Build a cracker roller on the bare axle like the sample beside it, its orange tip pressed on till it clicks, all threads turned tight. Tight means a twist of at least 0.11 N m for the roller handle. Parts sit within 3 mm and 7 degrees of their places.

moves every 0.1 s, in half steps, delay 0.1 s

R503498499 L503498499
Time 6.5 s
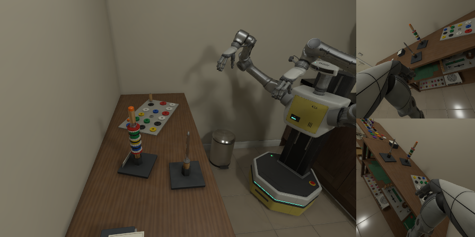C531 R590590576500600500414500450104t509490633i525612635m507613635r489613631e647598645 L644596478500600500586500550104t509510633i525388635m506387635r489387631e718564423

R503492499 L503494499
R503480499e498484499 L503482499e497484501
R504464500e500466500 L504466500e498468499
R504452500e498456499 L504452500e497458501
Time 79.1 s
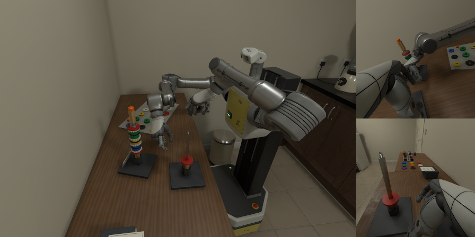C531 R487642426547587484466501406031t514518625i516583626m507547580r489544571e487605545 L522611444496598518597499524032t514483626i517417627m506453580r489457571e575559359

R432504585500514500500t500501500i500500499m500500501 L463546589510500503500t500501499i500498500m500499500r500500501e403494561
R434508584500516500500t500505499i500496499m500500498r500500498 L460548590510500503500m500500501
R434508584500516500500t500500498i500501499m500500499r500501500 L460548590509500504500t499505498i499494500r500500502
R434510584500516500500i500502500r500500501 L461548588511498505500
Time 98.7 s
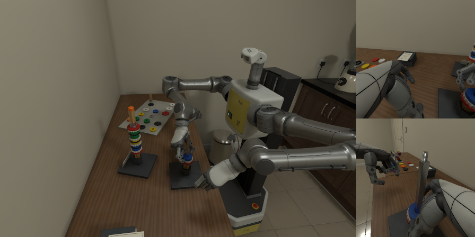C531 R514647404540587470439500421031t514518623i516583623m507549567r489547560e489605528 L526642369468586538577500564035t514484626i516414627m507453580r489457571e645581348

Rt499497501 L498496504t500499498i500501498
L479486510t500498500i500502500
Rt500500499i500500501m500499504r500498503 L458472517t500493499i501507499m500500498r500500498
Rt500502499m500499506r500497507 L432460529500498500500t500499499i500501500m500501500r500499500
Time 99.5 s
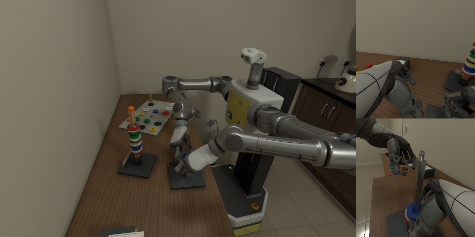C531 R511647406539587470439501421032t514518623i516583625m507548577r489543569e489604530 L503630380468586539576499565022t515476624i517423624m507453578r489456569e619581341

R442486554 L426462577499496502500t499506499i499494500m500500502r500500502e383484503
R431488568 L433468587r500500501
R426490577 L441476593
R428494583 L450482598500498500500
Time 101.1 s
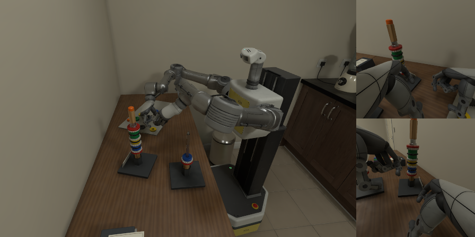C531 R464649482539587470439500421031t514518623i516583625m507547580r489543571e501602596 L478635466465587536572500569032t514482623i516416624m507453580r489456571e535574384

R477510605e537502556 L500544600
R481512607 L495546600
R484512606 L490548598
R485512607 L486550596502498501500
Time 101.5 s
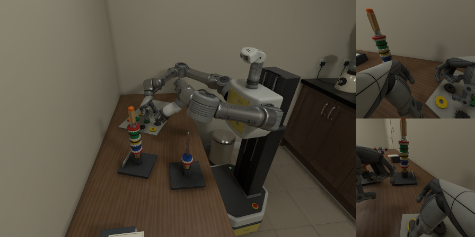C531 R460652505539587470439500421031t514518623i516583625m507547580r489543571e511603609 L476645488465587536572500569032t514482623i516416624m507453580r489456571e523580406

R488510606 L483550594
R490512607e539502539 L477552591500498500500
R492512607e533496532 L475556588
R494514608 L476556575
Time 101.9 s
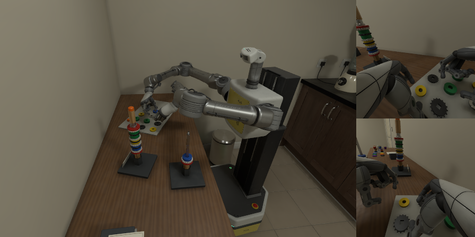C531 R457655528539587470439500421031t514518623i516583625m507547580r489543571e520603618 L471657508465587535571500571032t514482623i516416624m507453580r489456571e516589427

R494516606 L480552559
R498518604 L484540537501498503500
R499522602501498498500 L489530517
R501526592 L496514504502500501500
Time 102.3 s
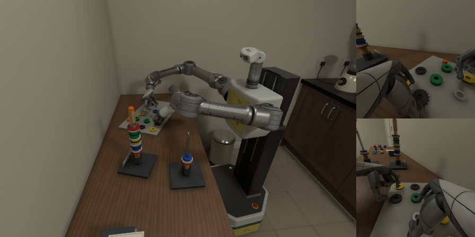C531 R456660551540587469439500421031t514518623i516583625m507547580r489543571e528603624 L468667517464587534570500571032t514482623i516416624m507453580r489456571e515596438

R503526575
R506516543
R505504513
R503498499
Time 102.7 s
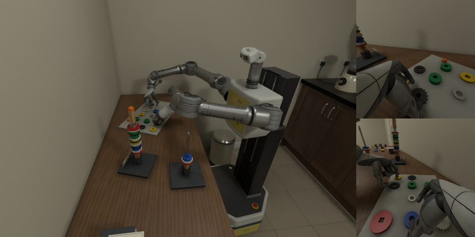C531 R456664562540586470440500420031t514518623i516583625m507547580r489543571e530604626 L467668518465587535570500571032t514482623i516416624m507453580r489456571e515597438

hold
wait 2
R502498496
R501496494 L503498495
hold
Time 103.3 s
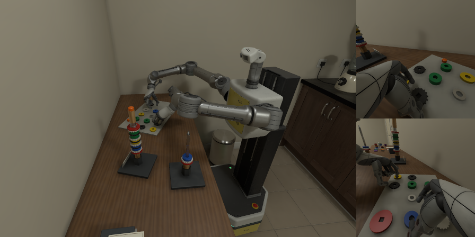C531 R456664562540587470440500420031t514518623i516583625m507547580r489543571e530604626 L467667517465587535570500571032t514482623i516416624m507453580r489456571e515597438

hold
hold
R506510505
R508520511e498504499
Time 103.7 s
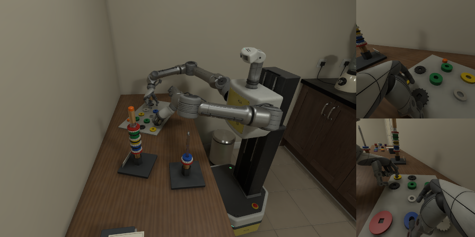C531 R456664561540587470440500420031t514518623i516583625m507547580r489543571e530605626 L467668517465587535570500571032t514482623i516416624m507453580r489456571e515596437

R507514508
hold
hold
hold
R511512492 L495514506
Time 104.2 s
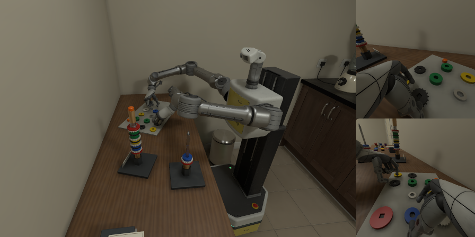C531 R457666563540587470440500420031t514518623i516583625m507547580r489543571e531604626 L467668517465587535570500571032t514482623i516416624m507453580r489456571e515597437

R518526486 L489526513
R514530489 L491526509
R506524496 L498516504t500498499i500502499
R504516497 L503506499t501495499i501505499
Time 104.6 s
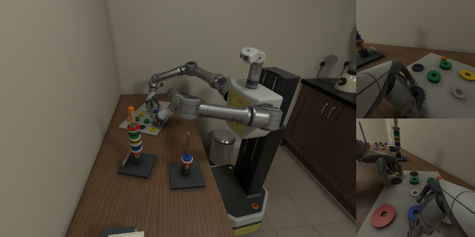C531 R459672561540586470440501420031t514518623i516583625m507547580r489543571e531606627 L465672519465587535570500571031t514482623i516416624m507453580r489456571e515600440

R503508499499502502500
R503504499 Li501505500
Lt499500500i500502499
Lt500495499i501507498m500500498r500500498
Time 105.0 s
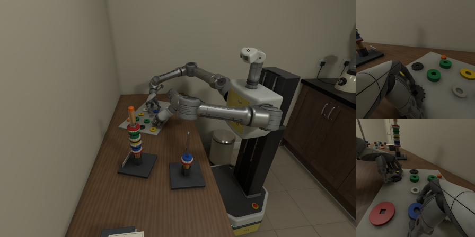C531 R459674561539587469439500421031t514518623i516583625m507547580r489543571e531607627 L466673519465587535570500571027t515480622i517420624m507453580r489456571e515600440

Rt500503500i500497499 Lt501488498i502512496m500500496r500500497
Rt501505500i501496499 Lt501486497i502513496r500500497
Lt501485497i502514496m500500497r500500497
Ri501496500 Lt501485497m500500497r500500497
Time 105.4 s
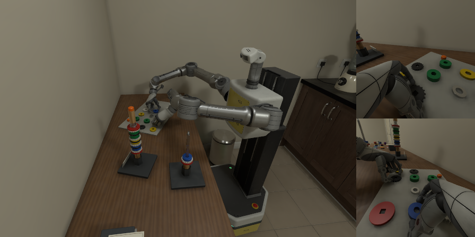C531 R459674561540587470439500421027t515521623i517580624m507547580r489543571e531607627 L466673519465587535570500571027t515480622i517421623m507453576r489456568e515600440

Rt500498500i500499499 Lt501485497m500500497r500500497
Rt500503499i501494498m500500499r500500499 Lt501485497m500500497r500500497
Rt500509499i501490497m500500496r500500497 Lt501485497m500500497r500499497
Rt501513498i502487496 Lt501485497m500500497r500499497
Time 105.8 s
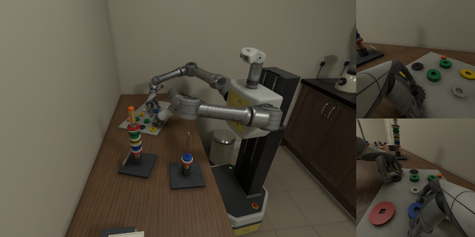C531 R459674561540587469439500421026t515520622i517578623m507547579r489543570e531607627 L466673519465587535570500571027t515480623i517421623m507453572r489456564e515600440

Rt500513498i501489497m500500497r500500497 Lt501485497m500500497r500499497
Rt501515497i502487497m500500497r500500497 Lt501486497m500499497r500499498
Rt501515497m500500497r500500497 Lt501486496
Rt501512497i502488497m500500497r500500497 Lt501485496r500498499
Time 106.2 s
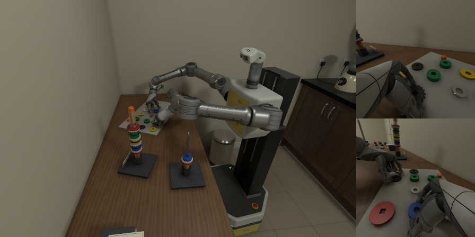C531 R459674561540587469439500421024t515522622i517577623m507547574r489543566e531607627 L466673519465587535570500571027t515480623i517421624m507452568r489455561e515600440

Rt500507498i501492498m500500497r500501497
Rt500506499i500494498m500500497r500501497 L503494499
R503496499t500506499m500500497r500501497 L503488499
R503492499t500506499m500501497r500501498 L503482499
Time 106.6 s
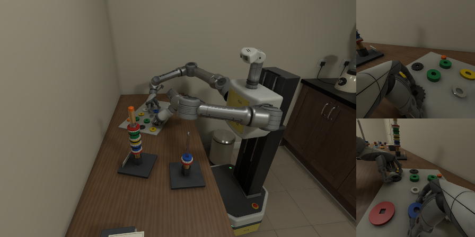C531 R459674561540587469439500421025t515522622i517577623m507547570r489544562e531607627 L466672519465587535570500571027t515479622i517420624m507452568r489453560e515600440

R503486499t500506499 L503474499
R501482498t500506499r499502499 L503464499
R502474496 L504466497
R504464497
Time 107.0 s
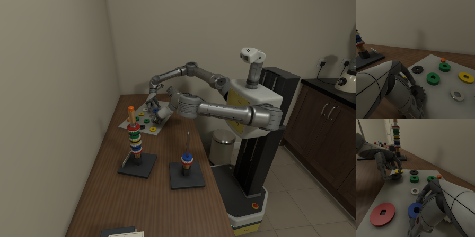C531 R459672561540587469439500421025t515522622i517577623m507548568r489546560e532606627 L466667519465587535570500571027t515479622i517420624m507452568r489453560e515596439

R503466499 L501494498
R503480499
hold
hold
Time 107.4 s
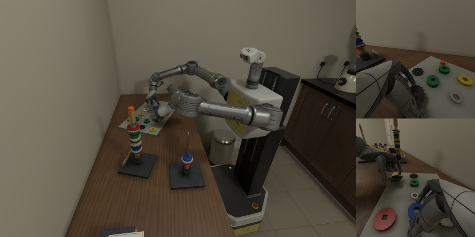C531 R459667561539587469439500421025t515522622i517577623m507548568r488547560e532604627 L466665519465587535570500571027t515479622i517420624m507452568r489453560e515596439

R506480483 L509476487
R514460462 L517454470502498501500
R525446436 L526440448502494501500
R530444417e491476491 L534436430500492500500
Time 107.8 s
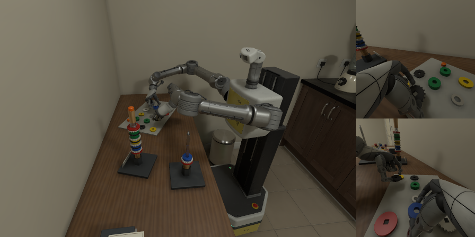C531 R461662556540587469439500421025t515521622i517577623m507548568r488547560e533601627 L467660515464586535570500572027t515479622i517420624m507452568r489453560e516590433

R532448409t500508499i501492498 L540436419498490499500
R533450405t500506499i501493498 L541440417498490499500
R534452403t500508499i501492498 L543442417498492499500
R534454403t500509498i501491497 L544442415500492500500
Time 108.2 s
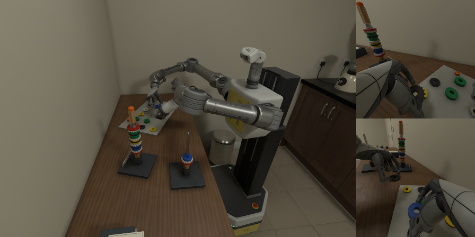C531 R467651537540587470439500421025t515521622i517577623m507548568r488547560e530597625 L475647498462586532565500576027t515479622i517420624m507452568r489453560e520580418

R534454403t501511498i502489497 L543446412500490500500
R534454403t501512498i502488497 L543448412498490499500
R534456403t501514497i502487496e462488468 L543448412499490497500
R534458403t501514497i502486496 L543448412499490497500
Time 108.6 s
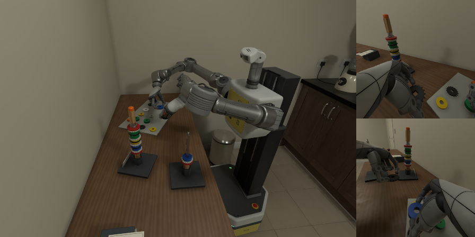C531 R474642516540587470439500421025t515522622i517577623m507548568r488547560e523595619 L484635480459586530560500580027t515479622i517420624m507452568r489453560e527572401

R535458401t501512498i502488497 L544450410498492499500
R535458401t501513498i502487496 L544450410498492499500
R535458401t501514497i502486495 L544452410498490499500
R534460403t501514497e451484440 L544454410500490500500
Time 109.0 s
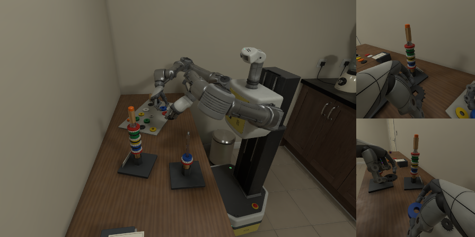C531 R481632493540587470439500421024t515522622i517577623m507548568r488547560e513593609 L494624459457586527554500584027t515479622i517420624m507452568r489453560e539565384

R536460404t501514497e452480434 L547454409500490500500
R537458402t501512498i502488497e451484427 L548454408499490497500
R535458401t501510498i502490497e454480422 L546456407499490497500
R533460401t501512498i502488497 L546458407498492499500
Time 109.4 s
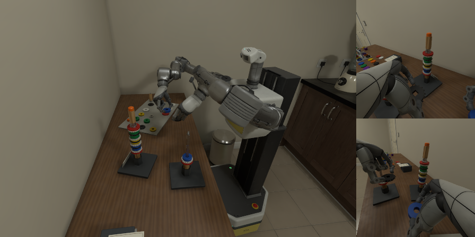C531 R488625475540587470439500421025t515522622i517577624m507548568r488547560e503588594 L502616442456587524549500587027t515479622i517420624m507452568r489453560e557562368

R535460401t501513497i502487495 L546460407500492500500
R535460406t501512498i501488496 L546464407500490500500
R532464413t501510498i501490497 L546468407498490499500
R527470426t501509498i501491497 L547474409498490499500
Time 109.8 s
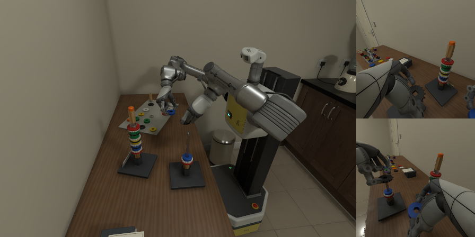C531 R494616454540587470439500421025t515522622i517577623m507548568r488547560e496583576 L511608422455586522543500590027t515479622i517420624m507452568r489453560e579564354

R519478447t501506499i501494498 L543482417500492500500
R514484467e494488466 L537492429500494500500
R507490486 L527500449498496499500
L518506469
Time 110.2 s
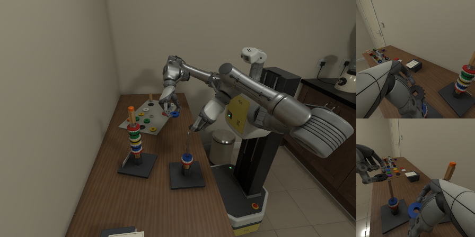C531 R498612443539587470439500421025t515522622i517577623m507548568r488547560e494581568 L520605404454586520538500592027t515479622i517420624m507452568r489453560e600569346

L506504487
hold
hold
L504498502
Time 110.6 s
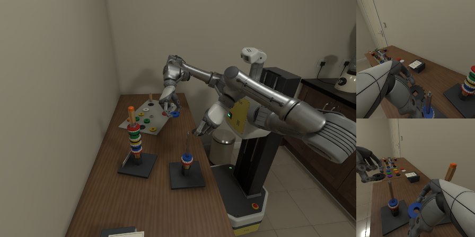C531 R498612443540587470439500421025t515521622i517577623m507548568r488547560e494581568 L521606401454587519538500593027t515479622i517420624m507452568r489453560e602570345

hold
hold
R503498504 L502498505
R502500505 L501498507
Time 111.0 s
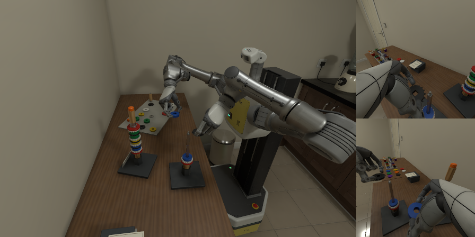C531 R498612443540587470439500421025t515521622i517577623m507548568r488547560e494581568 L521606401454587519538500593027t515479622i517420624m507452568r489453560e603570345

hold
R502498505
hold
hold
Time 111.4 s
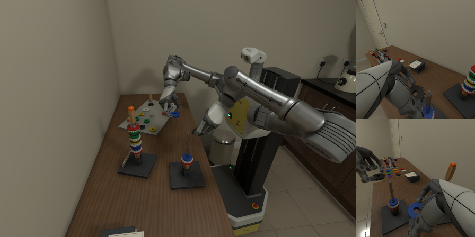C531 R498612444540587470439500421025t515521622i517577623m507548568r488547560e494581569 L521606401454587519538500593027t515479622i517420624m507452568r489453560e602570345

L487498509500498500500
L470498516e454488511
L459500520500496500500t504486497i501514496
L461500521500496500500t504486497
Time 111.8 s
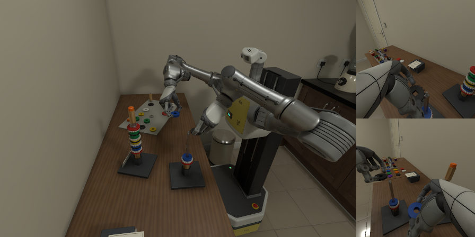C531 R498612444539587470439500421025t515521622i517577623m507548568r488547560e494581569 L517606403454587518537500593027t515479622i517420624m507452568r489453560e595568347

L475500514t504486497
L489502508499498502500t504486497
L498504504t504486497
L501506503t504486497
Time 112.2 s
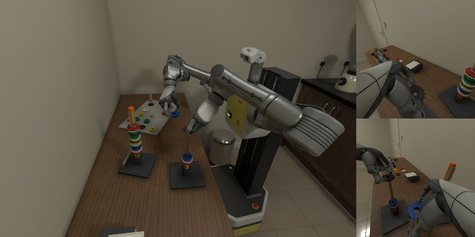C531 R498612444540587470439500421025t515521622i517577623m507548568r488547560e494581569 L512607405453587517535500594027t515479622i517420624m507452568r489453560e589568349

L501512503t504486497
L501516503t504486497
L501518503t504486497
L504518502t504486497
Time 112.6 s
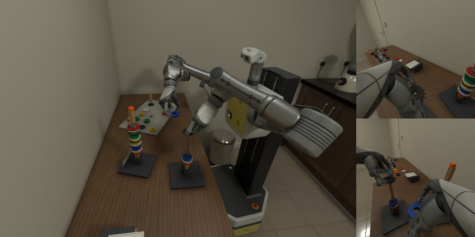C531 R498612444540587470439500421025t515521622i517577623m507548568r488547560e494581569 L511610406453587517535500594027t515479622i517420624m507452568r489453560e588569348

L504526502t504486497
L501536503t504486497
L501556503t504486497
L501576503t504486497
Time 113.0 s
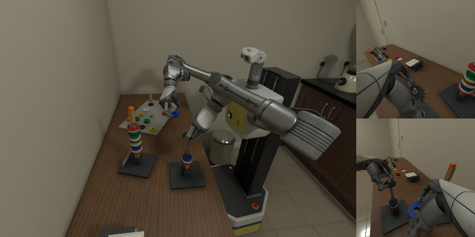C531 R498612444539587470439500421025t515521622i517577623m507548568r488547560e494581569 L511617406453587517535500594027t515479622i517420624m507452568r489453560e587572348

L504584502t504486497e478526496
L504582502t504486497i502515495e474526498
L504572502t504486497e474526498
L502560501t504486497
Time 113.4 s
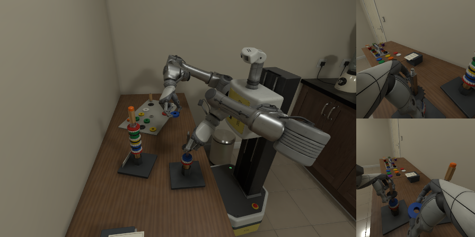C531 R498612444539587470439500421025t515521622i517577623m507548568r488547560e494581569 L511635406453587517535500594027t515479622i517420624m507452568r489453560e582577347

L502542501t504486497
L501522503t503489498i501511497
L503508504t501496499i500504499
Lt500501500i500499500
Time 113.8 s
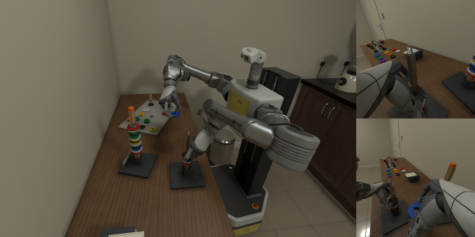C531 R498612444540587470439500421025t515521622i517577623m507548568r488547560e494581569 L511643406453587517535500594027t515479622i517420624m507452568r489453560e579580347

hold
Lt500502500i500499500
Li500498500
Lt499504502i499496501
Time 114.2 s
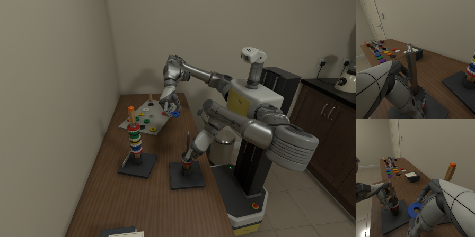C531 R498612444540587470439500421025t515521622i517577623m507548568r488547560e494581569 L512643406453587517535500594030t514481622i517419624m507452568r489453560e579580347

Lt499503502i499496502m500500502r500501502
Lt500502501m500501506r500502505
Lm500500506r500501506
R503498499 Lm500500507r500501506
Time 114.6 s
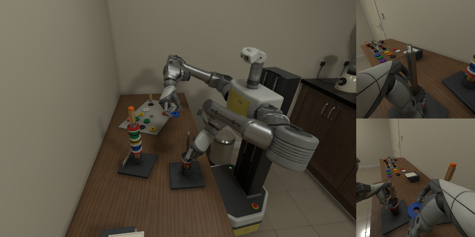C531 R498612444540587470439500421025t515521622i517577623m507548568r488547560e494581569 L512643406453587517535500594034t514484624i516415626m507453573r489455565e579580347

R506492483 Lm500500506r500501505
R510484462 Lm500501505r500502504
R517476439 Lr500501503
R520474423 L503498499
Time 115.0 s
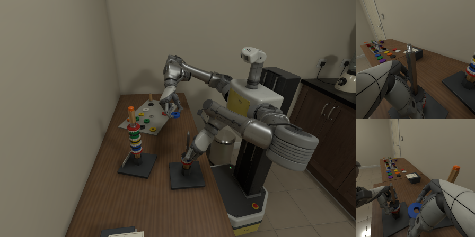C531 R500610436540587470439500421025t515521622i517577623m507548568r488547560e493579561 L512643406453587517535500594034t514484624i516415626m507453579r489457570e579580347

R522476415t501507499i501493498 L513492495
R522482415t501507499e501484411 L525484490
R522488424t501509499i501491498e504488419 L536472477
R518496435t501510498i502490497e504496433 L540462460m500500501
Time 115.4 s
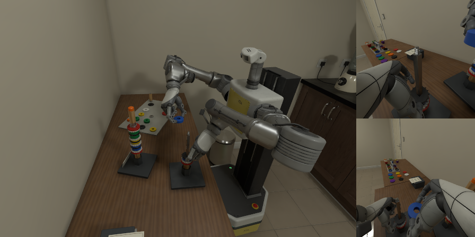C531 R504606418540587470439501420025t515522622i517577623m507548568r488547560e493575542 L516640403453587517535500594034t514484624i516415626m507453580r489456571e587579345

R514502453t501512498i502488497e502502450 L531464437
R510506471t501513497i502487496 L517474421
R504504488t501511498i501489497 L502488410
Rt501507499i501493498m500501499 L492498407
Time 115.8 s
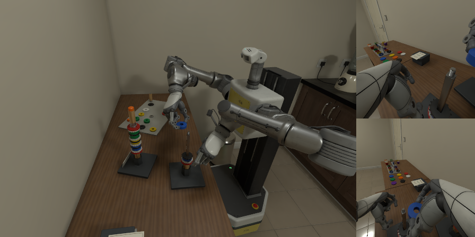C531 R506607410540587470439500421025t515522622i517577623m507548568r488547560e494575535 L520635386453587517535500594033t514484624i516415626m507453580r489456571e612579342

Rt501506499i501494498 L485506408
L482510409
L480516410
L479520412
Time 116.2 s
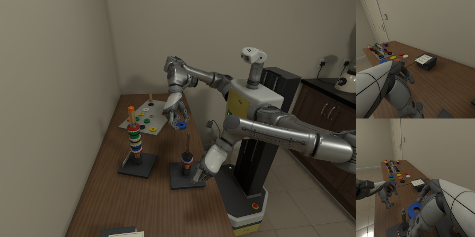C531 R505607410539587470439500421026t515521622i517577623m507549567r488547560e494576535 L516638366454587518535500594033t514484624i516415626m507453581r489456571e625581342

L479520421
L482518433
L485514453
L490510471
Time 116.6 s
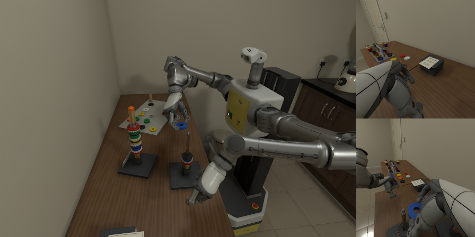C531 R505607410539587470439500421026t515521622i517577623m507549567r488547560e494576535 L512642351453587518535500594033t514484624i516415626m507453581r489456571e626581342

L495504487
hold
hold
hold
hold
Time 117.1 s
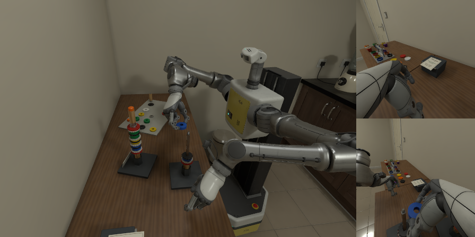C531 R505607410540587470439500421026t515521622i517577623m507549567r488547560e494575535 L511643349453587517535500594033t514484624i516415626m507453581r489456571e626582342

hold
L500498504
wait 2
L501496503
hold
R504498500
R515498492
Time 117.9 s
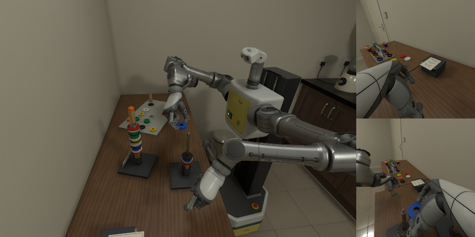C531 R505607410540587470439500421026t515521622i517577623m507549567r488547560e494575535 L511642350453587517535500594033t514484624i516415626m507453581r489456571e626582342

R526498484
R533498478
R533500478
R525500486
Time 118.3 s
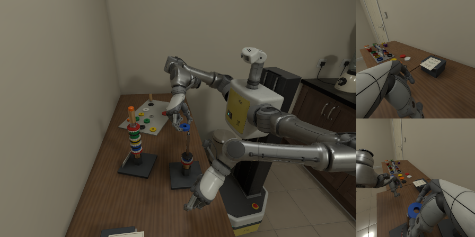C531 R511607406539587470439500421026t515521622i517577623m507549567r488547560e495575530 L511642350453587517535500594033t514484624i516415626m507453581r489456571e626582342

R514502494
R506504501
R503506504
R501512503
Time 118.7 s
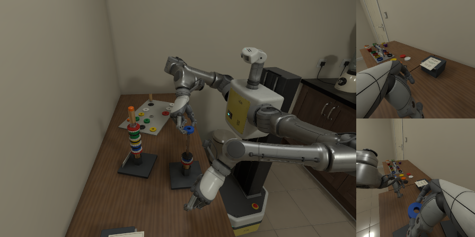C531 R513608404539587470439500421026t515521622i517577623m507549567r488547560e495575529 L511642350453587517535500594033t514484624i516415626m507453581r489456571e626582342

R502516501
R501518503
R501518503
R503524504
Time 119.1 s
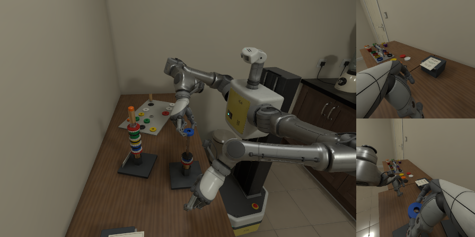C531 R513612404539587470439500421026t515521622i517577623m507549567r488547560e494578529 L511642350453587517535500594033t514484624i516415626m507453581r489456571e626582342

R503534504e495518497
R503554504e492528498
R501570503
R501578503
